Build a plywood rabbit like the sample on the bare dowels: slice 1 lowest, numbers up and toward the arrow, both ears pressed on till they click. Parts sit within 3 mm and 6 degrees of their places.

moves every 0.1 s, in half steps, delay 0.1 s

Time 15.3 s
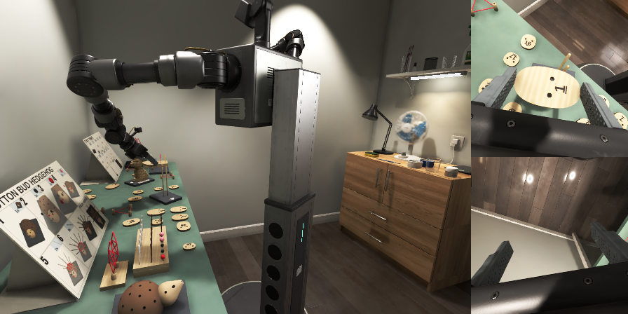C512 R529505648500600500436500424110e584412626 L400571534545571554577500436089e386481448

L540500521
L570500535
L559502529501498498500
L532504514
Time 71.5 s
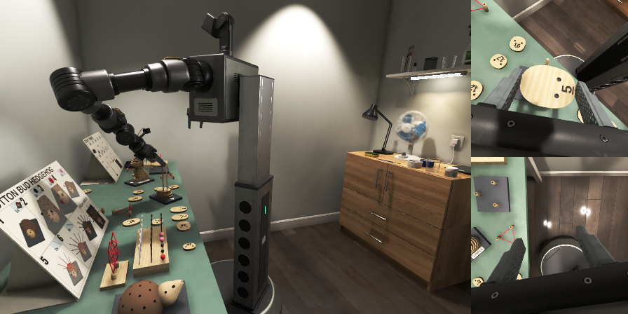C512 R433541658487597522585500552072e468442687 L411572535543571556579500439074e378492441

L505506519
L507508519
L506510515
L501510508
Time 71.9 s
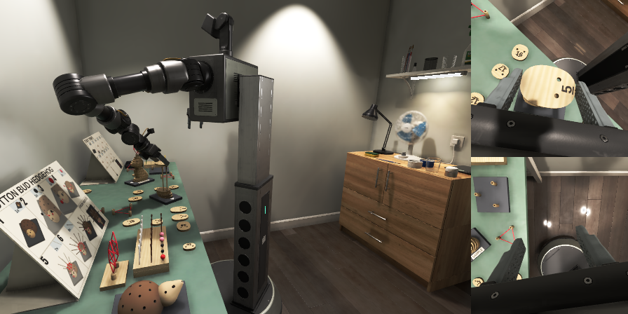C512 R433541658487597522585500552072e468442687 L412573541543571556579500439074e375495447

L499514504
L500524500
L500546497
L500570500e500534518
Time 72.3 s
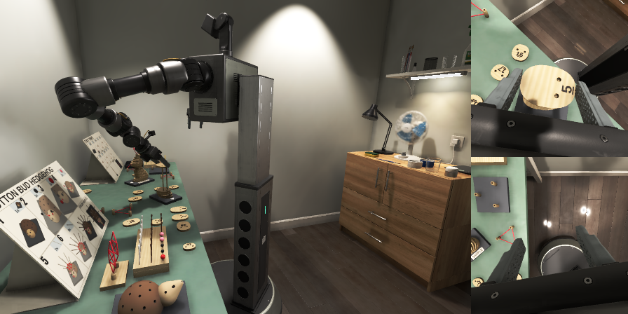C512 R433542658487597522585500552072e468442687 L412576542543571556579499439074e375498449

L500584500
L498584499
L500584500
L501580498
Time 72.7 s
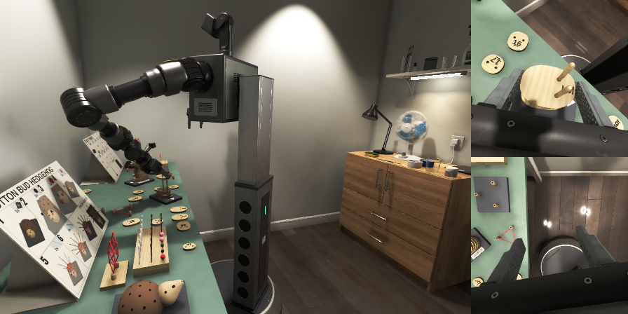C512 R433542658487597522585500552072e468442687 L412592542543571556579500439074e375506453

L501560498
L501536498
L500516500
hold
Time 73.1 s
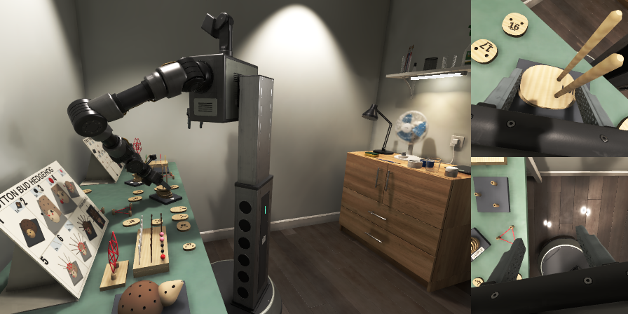C512 R433542658487597522585500552072e468442687 L412605542543571556579500439074e377514457

hold
L500500500500500500515
hold
hold
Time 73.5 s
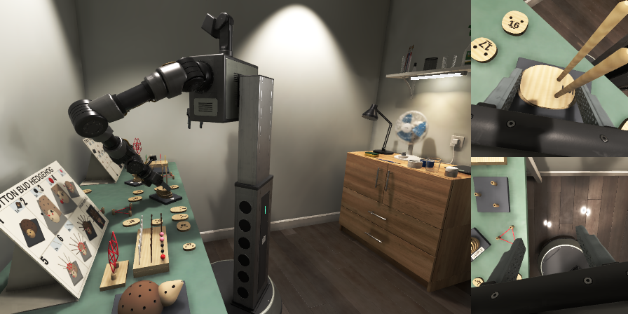C512 R433542658487597522585500552072e468442687 L412606542543571556579500439074e377514457

hold
L498498496
L491492477500494500500
L486484454500486500500
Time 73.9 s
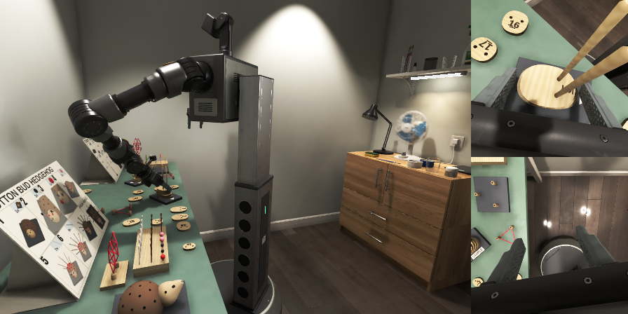C512 R433542658487597522585500552072e468442687 L412606542543571556579500439089e377514457

L497484435500474500500
L515488429500466500500
L530494434500462500500
L539498444502460501500
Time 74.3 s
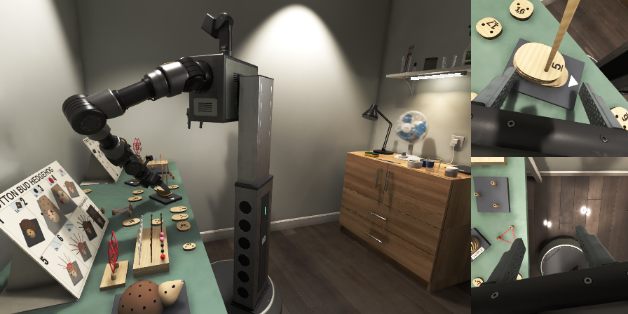C512 R433542658487597522585500552072e468442687 L412603530533571562588500453089e384510442

L544504451502460501500
L547506456500460500500e549508457
L549508457500460500500
L550510459500460500500
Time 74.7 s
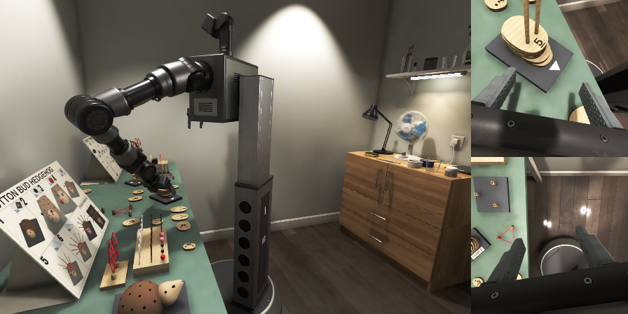C512 R433542658487597522585500552072e468442687 L421603519514571569598500480089e395510429

L556514458500460500500
L560518459502460501500
L556522464502466501500
L549524470500474500500
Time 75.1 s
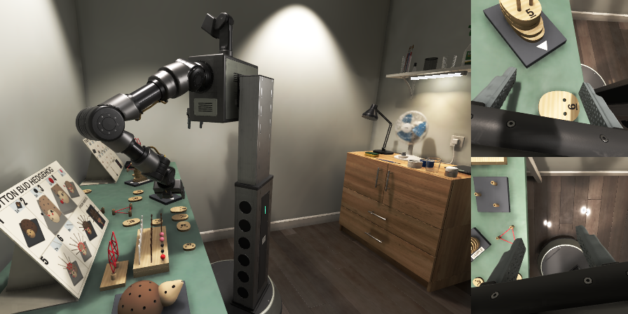C512 R433542658487597522585500552072e468442687 L432606511494571570600500509089e407517424

L526514485500486500500
L509506495
hold
hold
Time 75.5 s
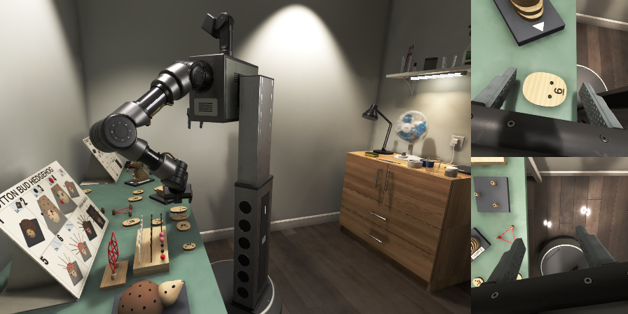C512 R433541658487597522585500552072e468442687 L438609506485571569598500521089e414522424

hold
hold
L499522504502498501500
L498542506
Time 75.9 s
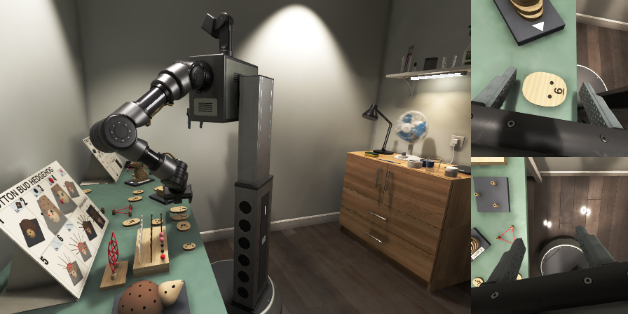C512 R433542658487597522585500552072e468442687 L438610506485571569598500521089e414523424

L499540504
L500526500500498500471e498518514
L500514500
hold
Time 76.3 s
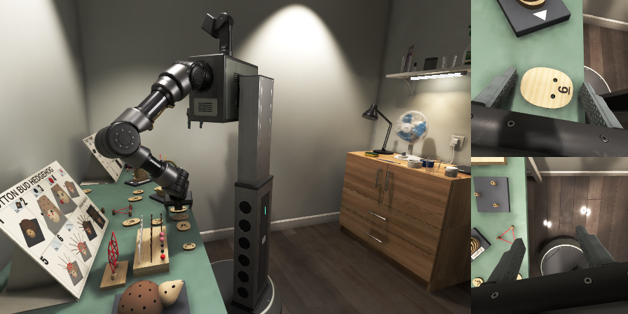C512 R433542658487597522585500552072e468442687 L438617507484570569597500523089e415528427

L500500500
hold
hold
L498494499500502500490
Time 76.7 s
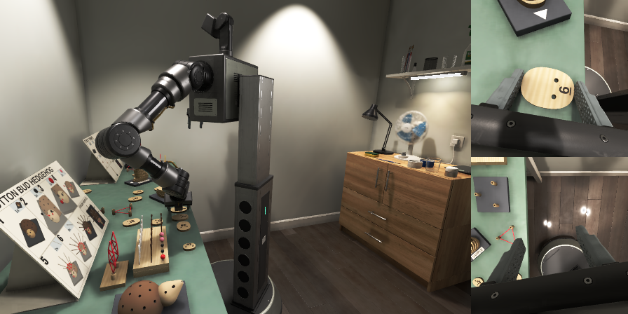C512 R433542658487597522585500552072e468442687 L438617507483570569597500523071e415529427

L496468502500508500490
L492436509500518500500
L480408517500536500500
L468392528500554500500
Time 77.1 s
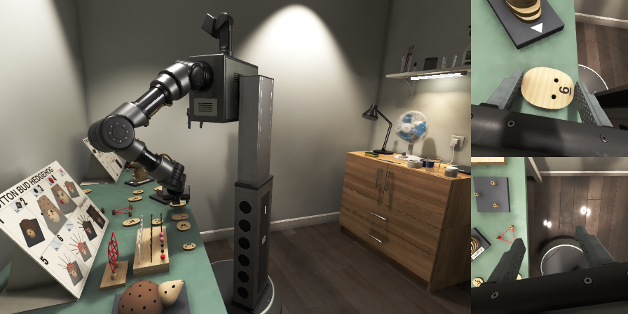C512 R433541658487597522585500552072e468442687 L437608508490571570599501514071e412523425

L459388536501564498500
L454390539501568498500
L448396540501568498500
L442406540498566499500
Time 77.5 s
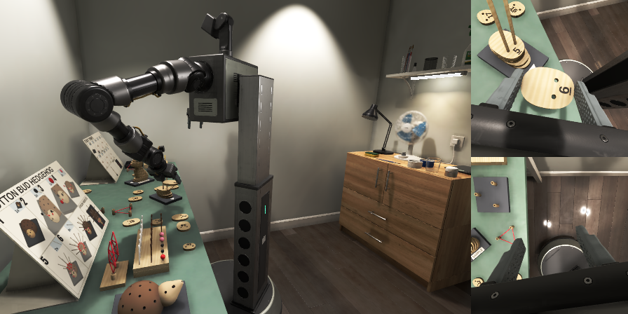C512 R433542658487597522585500552072e468442687 L428585516521570568595501469071e400499421

L444428542497552500500
L451452540497536500500
L471476528498520499500e459492536
hold
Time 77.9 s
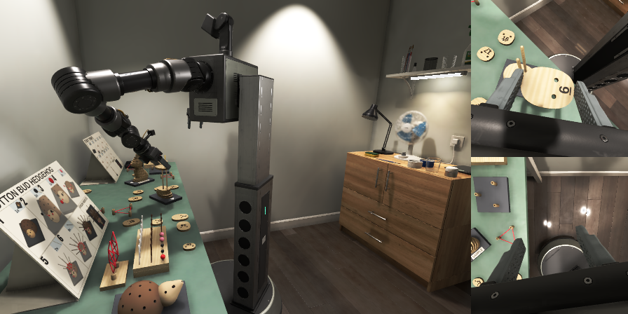C512 R433542658487597522585500552072e468442687 L418572524542571557580501440071e389493428

L500498500
hold
L499500507
L491502545
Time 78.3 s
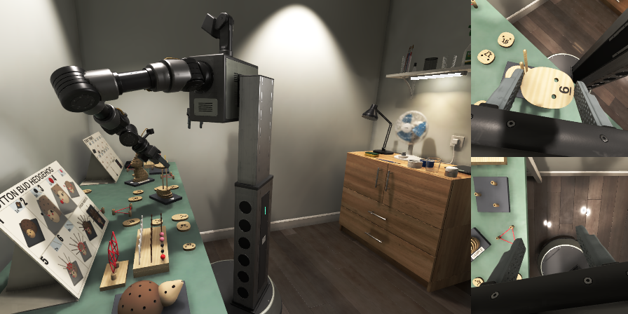C512 R433541658487597522585500552072e468442687 L417571524543571556579500439071e386492431

L483502580
L482502574
L489504548
L493506530500500500500
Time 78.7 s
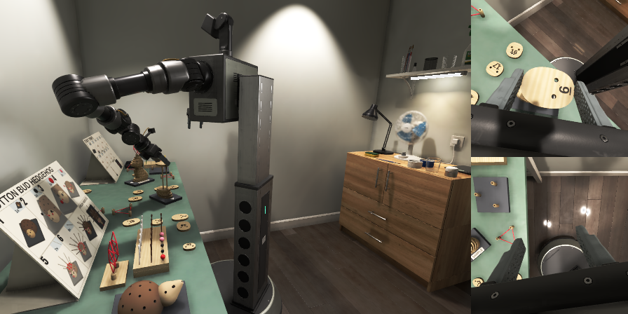C512 R433542658487597522585500552072e468442687 L414572538543571556579500439071e379496441

L498508524
L497510516
L498510509
L500514503
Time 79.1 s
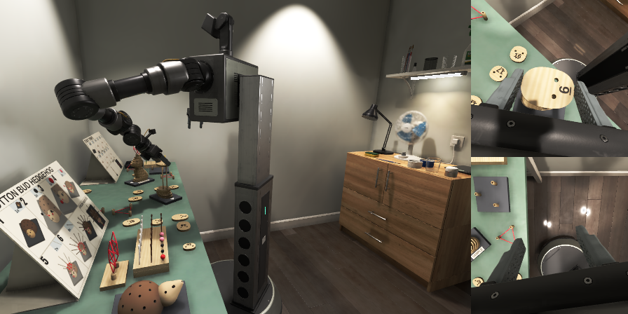C512 R433541658487597522585500552072e468442687 L413574542543571556579500439071e376499447

L500524500
L501544498
L501568498
L500578500
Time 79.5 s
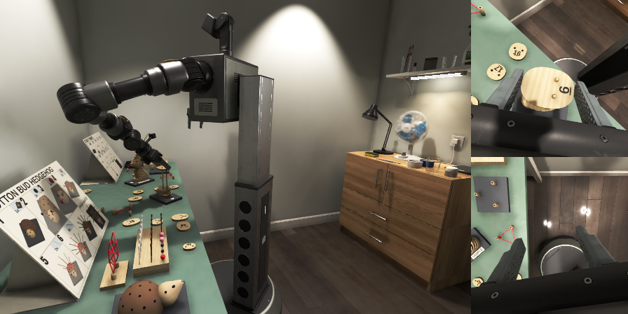C512 R433541658487597522585500552072e468442687 L414581542544570556579500438071e376502448

L500578500e505538519
L500576500e505536522
L500574500
L501554498
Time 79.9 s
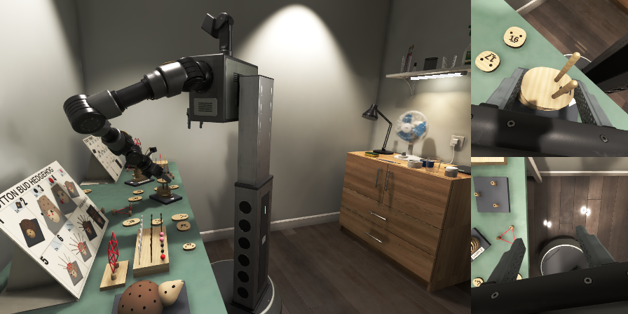C512 R433542658487597522585500552072e468442687 L413597542544571556579500438071e378510452

L501536498
L500516500
hold
hold
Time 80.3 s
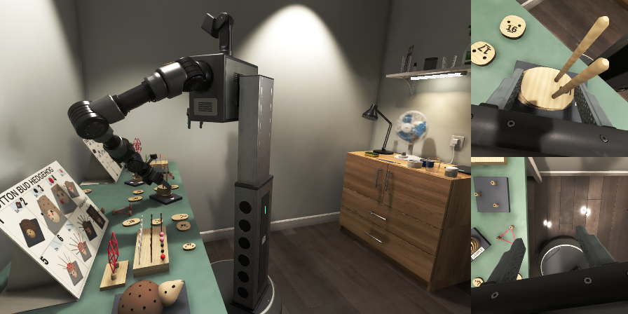C512 R433542658487597522585500552072e468442687 L414604542544571556579500439071e379515455

L500500500500500500515
hold
hold
hold
L498498496
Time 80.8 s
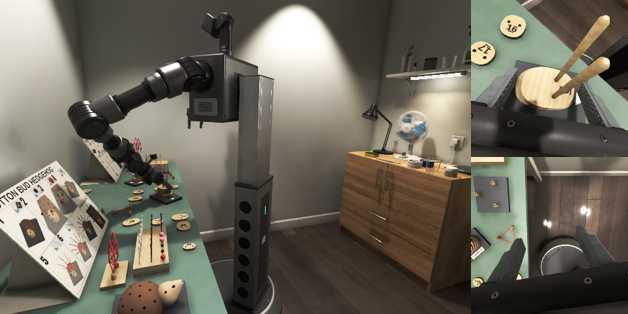C512 R433542658487597522585500552072e468442687 L413604542544571556579500439086e379515455

L492492478499496502500
L488486456499490502500
L497486429496478502500
L514490412496468502500
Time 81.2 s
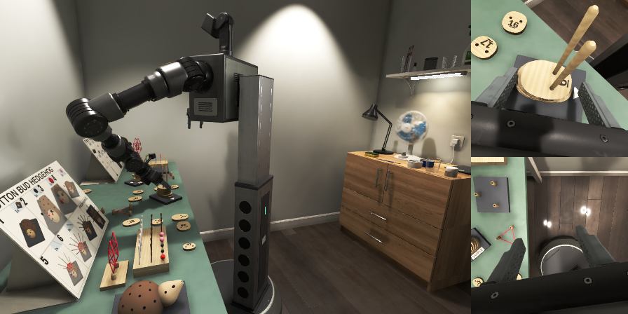C512 R433542658487597522585500552072e468442687 L412602538541571557581500441086e380513450

L531496411495462503500
L537502422495460503500
L541504433495460503500
L543506437496462502497
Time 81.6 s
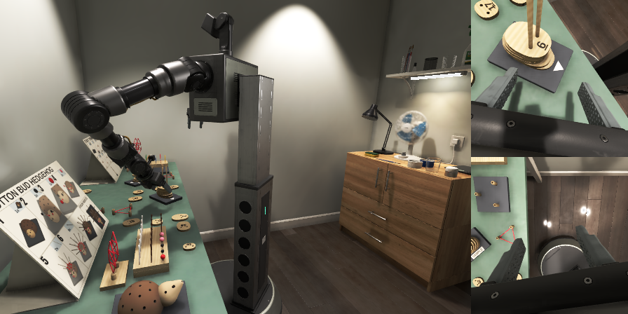C512 R433541658487597522585500552072e468442687 L417601520524574562593500464086e392507431

L544508438494462500497
L547512438494460500500
L551512439494460500500
L554514436493460502500e541522482
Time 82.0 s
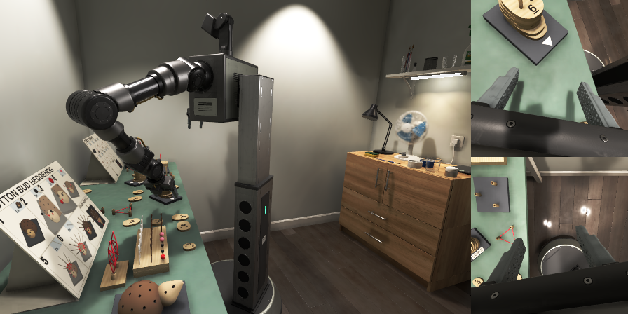C512 R433542658487597522585500552072e468442687 L426603507506577564600500491083e403506421

L558516437492462501500
L561520437493462499500
L556524445496470499500
L543524461497478500500
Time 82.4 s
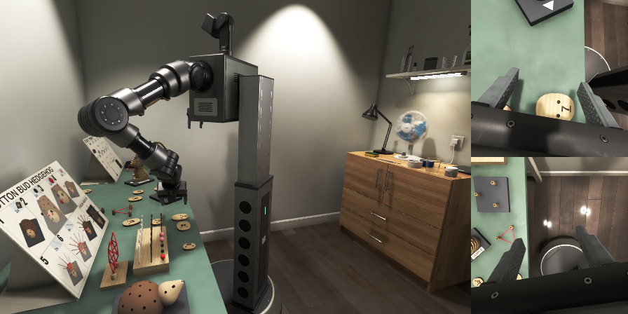C512 R433542658487597522585500552072e468442687 L438606493488580558598500520083e412511418

L524514481499488502500
L508504494
hold
hold
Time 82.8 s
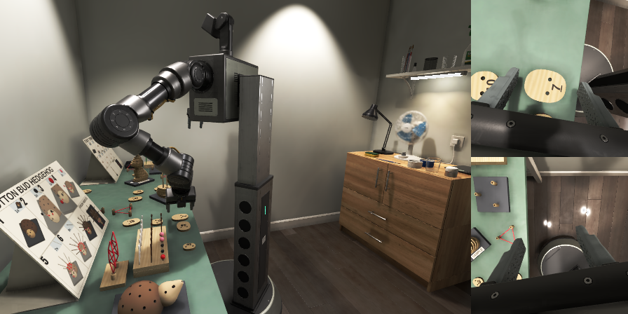C512 R433541658487597522585500552072e468442687 L444609487482581556595500530083e418516418

hold
hold
L497524503
L496546505501498498500
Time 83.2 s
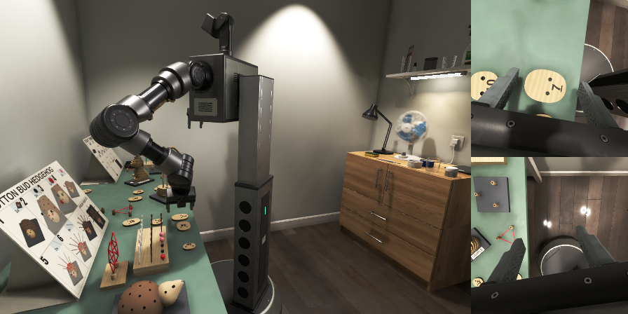C512 R433542658487597522585500552072e468442687 L444610487482581556595500530083e418516418

L497544503
L500526500
L500512500
hold
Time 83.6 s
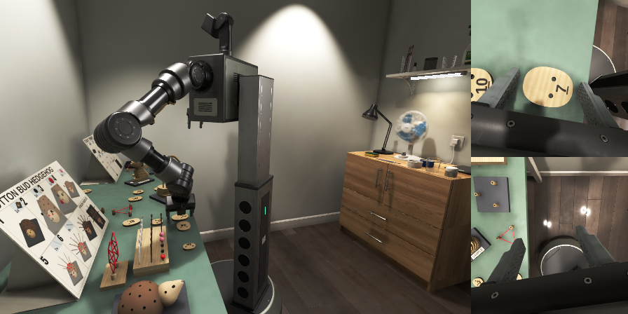C512 R433542658487597522585500552072e468442687 L444618488482581556595500531083e419521420

hold
L500502500500500500473
hold
hold
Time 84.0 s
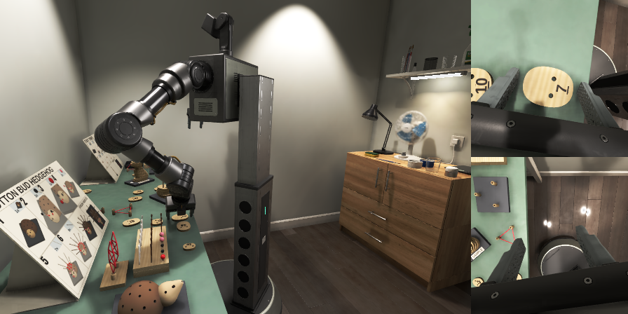C512 R433542658487597522585500552072e468442687 L444618488482581556595500531083e419522420

hold
hold
hold
L500498503500502500490
L496480507500504500500
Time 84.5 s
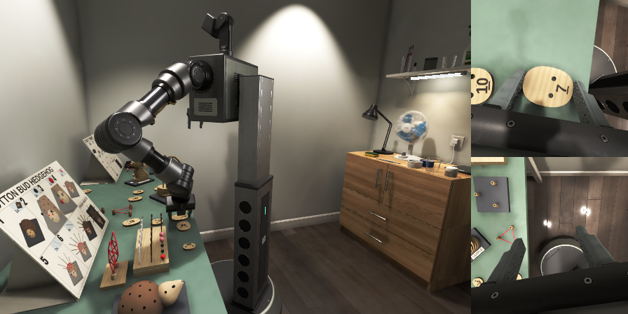C512 R433542658487597522585500552072e468442687 L443618488482581556595500531067e419522420

L489456517500510500500
L477436530500522500500
L468426544501532498500
L466428550501538498500
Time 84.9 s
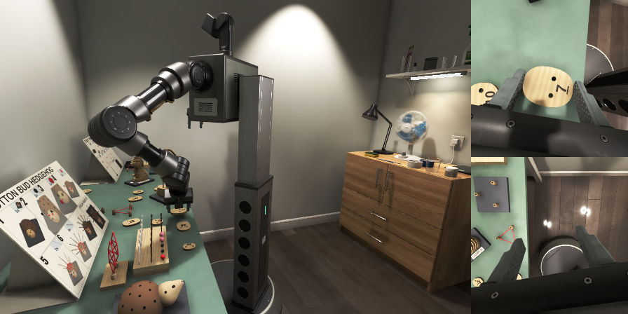C512 R433541658487597522585500552072e468442687 L441610491486581557597500523067e415515418

L466434550501540498500
L467440548500540500500
L470444545500540500500
L470446545501540498500
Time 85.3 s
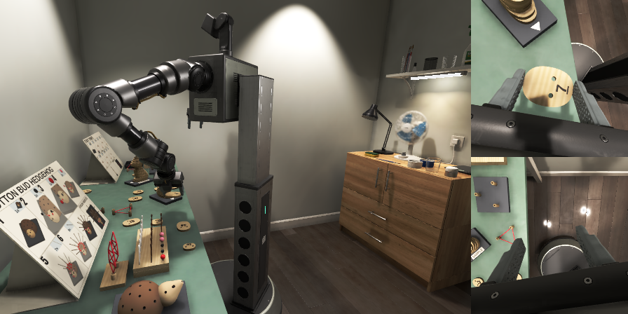C512 R433542658487597522585500552072e468442687 L434596502503581559600500495067e406501417

L467446545501540498500
L466448547498540499500
L464446548498542499500e442490540
L461446553498540499500e432494556
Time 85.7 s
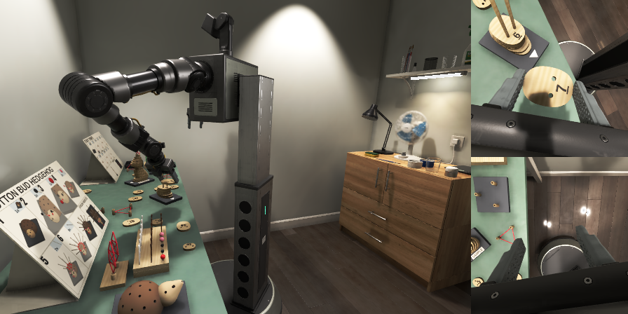C512 R433542658487597522585500552072e468442687 L428584511519580556594500467067e399495420

L458446556498538499500
L463458553497532500500
L470472545499524502500
L484486528500512500500
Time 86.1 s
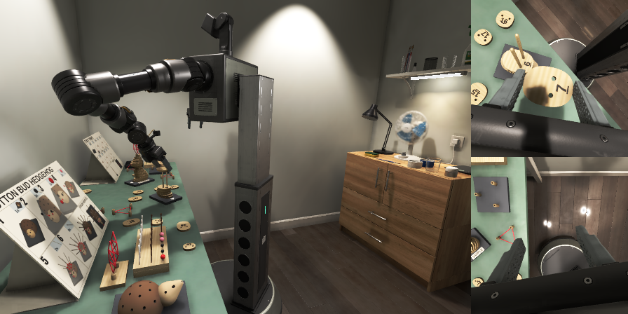C512 R433542658487597522585500552072e468442687 L419574522534581548582500443067e386494432

hold
hold
hold
hold
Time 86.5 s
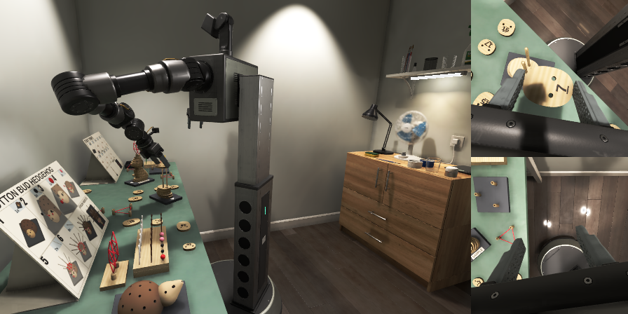C512 R433542658487597522585500552072e468442687 L417572526536581546579500439067e382495436

hold
L499500502
L499502502
hold
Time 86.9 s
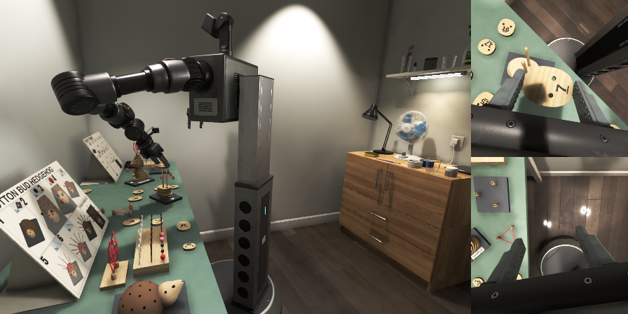C512 R433542658487597522585500552072e468442687 L417572526536581546579500439067e382495436

hold
hold
L492498543
L486498579
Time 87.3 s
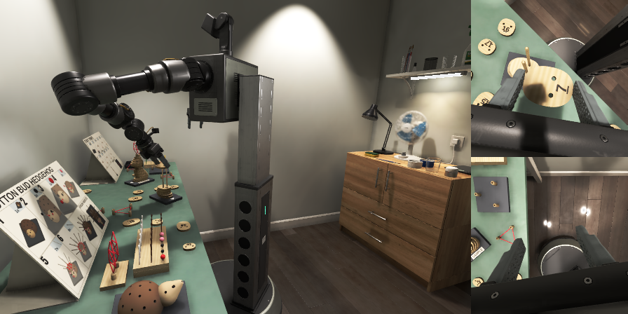C512 R433542658487597522585500552072e468442687 L417572526536581546579500439067e382495437

L486500569501500498500
L490502536
L496506520
L498508521
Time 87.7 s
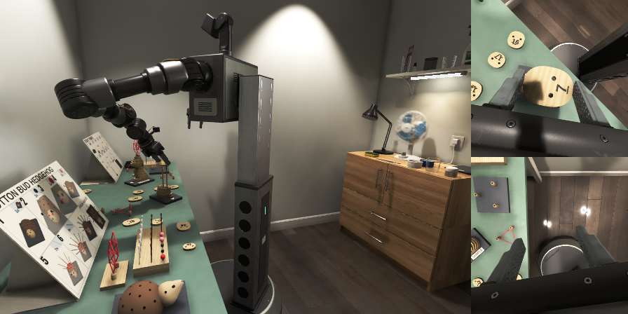C512 R433542659487597522585500552072e468442687 L414572538537580547579499439067e375499448

L497510516
L498510509
L500514503
L501522498
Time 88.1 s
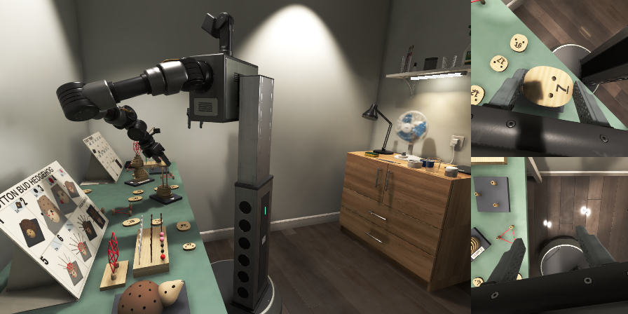C512 R433541658487597522585500552072e468442687 L414574541537580547579500439067e374501451

L500542497e503518505
L498566499
L500572500
L500570500
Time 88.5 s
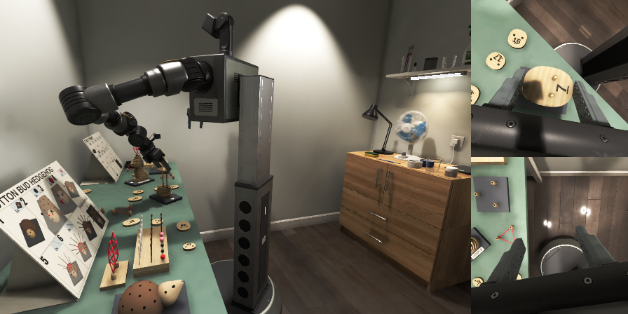C512 R433541658487597522585500552072e468443687 L414583541537580547579499439067e375505453

L500568500
L500566500
L500550500
L500534500
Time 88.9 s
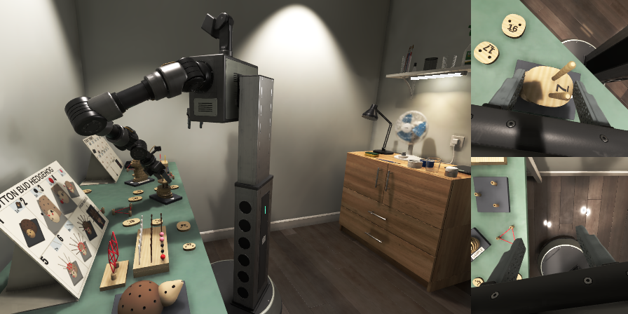C512 R433542658487597522585500552072e468442687 L414598541537580547579499439067e378513454

L500516500
hold
hold
hold
hold
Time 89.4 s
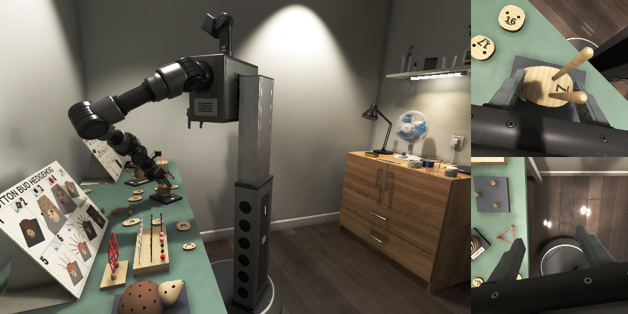C512 R433542658487597522585500552072e468442687 L414602542537580547579500439067e379516455

hold
L501498498
hold
hold
hold
L500500500500500500515
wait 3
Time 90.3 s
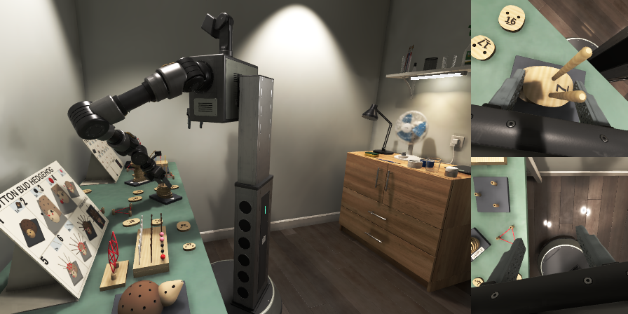C512 R433542658487597522585500552072e468442687 L414602541536580547579500439067e379516455

hold
hold
L491496492500498500500
L475492477
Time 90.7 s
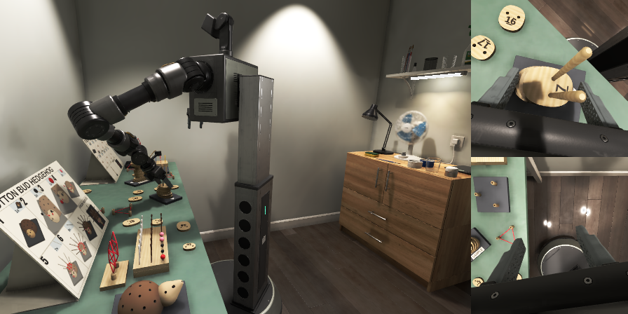C512 R433542658487597522585500552072e468442687 L414602541536580547579500439082e379516455

L452488464500492500500
L421490457500482500500
L401492459500474500495e506460458
L395498464500472500500
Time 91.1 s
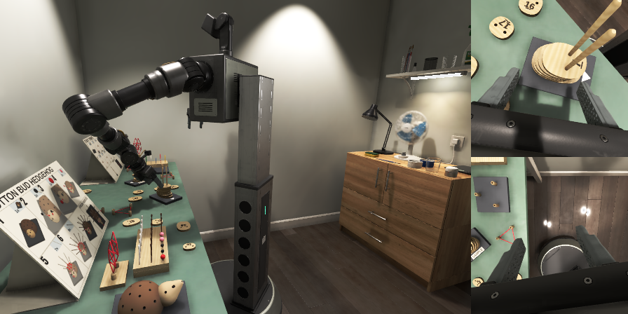C512 R433542658487597522585500552072e468442687 L401600534532580550585500447082e380510448

L392502470499468502500
L391506474499466502500
L390508475500464500500
L386510477500464500500
